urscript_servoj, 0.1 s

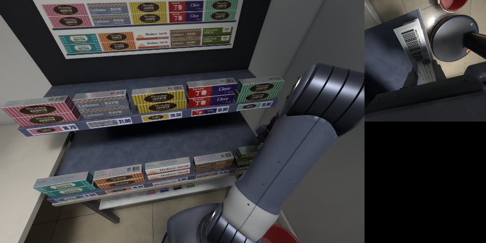R joints 48 33 94 8 62 -142, 342 -273 99, 0 19 -98, -100 1 1, 37. Torso joints 433. Base. Head -10 46. Camera 20 139 694, 69 -12 -72, -17 -99 0
servoj([0.8398, 0.5747, 1.6381, 0.1424, 1.0813, -2.4774])
rq_move(169)
set_torso([0.433])
set_base([0.000, 0.000, 0.0000])
set_head([-0.1705, 0.7992])

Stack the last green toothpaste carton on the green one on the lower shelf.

servoj([0.8405, 0.5827, 1.6385, 0.1393, 1.0706, -2.4774])
rq_move(255)
set_base([0.000, 0.000, 0.0001])
